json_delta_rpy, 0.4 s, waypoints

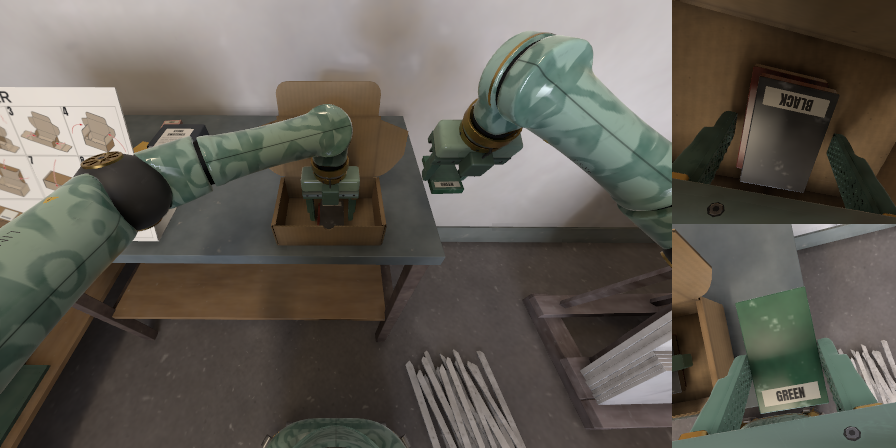R 544 -198 162, 39 1 -92, 0 -100 0, 55. L 561 10 27, -1 -1 -100, 1 -100 1, 75. Base. Head 0 52. Camera 185 0 467, 62 0 -78, 0 -100 0

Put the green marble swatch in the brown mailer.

{"right": {"position": {"x": -0.1, "y": 0.1, "z": 0.6}, "grip": 0.40}, "left": {"position": {"x": -0.5, "y": 10.3, "z": 87.2}, "rotation": {"roll": 0.0, "pitch": -0.1, "yaw": 0.0}, "grip": 0.72}, "base": {"forward": -0.3, "left": -0.3, "turn_left": 0.0}, "head": {"pan": -0.8, "tilt": 0.3}}
